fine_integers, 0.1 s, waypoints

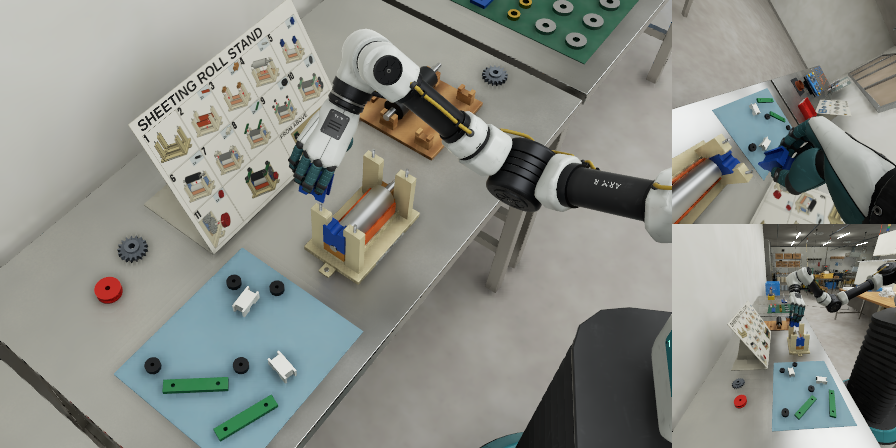R 574 -328 222, 26 2 -97, 24 97 9, 19, tips 15 29 124, 21 64 125, 4 63 125, -12 62 121, -27 59 109. Base. Camera 435 455 1233, 8 -57 -82, -99 -14 0
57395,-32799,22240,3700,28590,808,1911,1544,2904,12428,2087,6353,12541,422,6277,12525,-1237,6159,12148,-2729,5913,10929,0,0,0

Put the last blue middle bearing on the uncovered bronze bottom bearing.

51830,-36906,24002,4277,29016,1197,493,1565,5408,11530,2028,4866,12051,388,5542,12253,-1178,5807,12070,-2706,5994,10930,-48,7,-5
